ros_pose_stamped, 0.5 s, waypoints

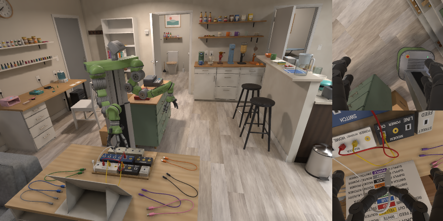R 666 -347 1027, 30 -25 -92, 85 51 14, 126, tips 18 -83 142, 18 82 143, -18 9 145, -18 -8 145. L 362 385 982, 0 0 -100, 0 -100 0, 126, tips 18 74 147, 18 -74 147, -18 -74 147, -18 74 147. Base. Camera 1707 -677 1775, -73 54 -43, 61 79 -4
right_pose: {position: {x: 0.6663, y: -0.3466, z: 1.0275}, orientation: {x: 0.494, y: 0.847, z: -0.033, w: 0.196}}
right_gripper: {position: 0.1261}
right_thumb: {thumb_x: 0.0184, thumb_y: -0.0832, thumb_z: 0.1420}
right_index: {index_x: 0.0184, index_y: 0.0823, index_z: 0.1426}
right_middle: {middle_x: -0.0184, middle_y: 0.0093, middle_z: 0.1448}
right_ring: {ring_x: -0.0184, ring_y: -0.0084, ring_z: 0.1446}
left_pose: {position: {x: 0.3625, y: 0.3851, z: 0.9821}, orientation: {x: -1.000, y: 0.000, z: 0.001, w: 0.001}}
left_gripper: {position: 0.1261}
left_thumb: {thumb_x: 0.0184, thumb_y: 0.0740, thumb_z: 0.1466}
left_index: {index_x: 0.0184, index_y: -0.0741, index_z: 0.1465}
left_middle: {middle_x: -0.0184, middle_y: -0.0741, middle_z: 0.1465}
left_ring: {ring_x: -0.0184, ring_y: 0.0741, ring_z: 0.1465}
base: {forward: 0.0000, left: 0.0000, turn_left: 0.000}

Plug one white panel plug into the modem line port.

right_pose: {position: {x: 0.7173, y: -0.2463, z: 0.9486}, orientation: {x: 0.358, y: 0.891, z: -0.101, w: 0.259}}
right_index: {index_x: 0.0184, index_y: 0.0821, index_z: 0.1425}
right_middle: {middle_x: -0.0184, middle_y: -0.0046, middle_z: 0.1379}
right_ring: {ring_x: -0.0184, ring_y: 0.0052, ring_z: 0.1375}
left_pose: {position: {x: 0.3623, y: 0.3858, z: 0.9819}, orientation: {x: -1.000, y: 0.000, z: 0.000, w: 0.000}}
base: {forward: 0.0002, left: 0.0001, turn_left: 0.000}
